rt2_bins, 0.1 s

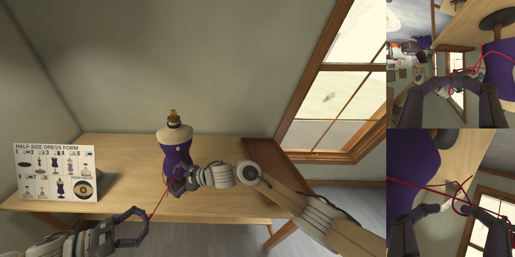R 418 90 224, 30 78 -54, -94 13 -33, 36, tips 0 -26 130, 0 26 131. L 275 146 213, 42 -86 -28, 90 44 -1, 0, tips 0 6 130, 0 -6 131. Base. Camera 104 2 704, 81 0 -58, 0 -100 0

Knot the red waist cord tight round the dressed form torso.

0 126 122 132 129 129 128 183 128 128 128 128 128 128 128 128 128 128 128 128 255 128 128 128 128 128 128 128 128 128
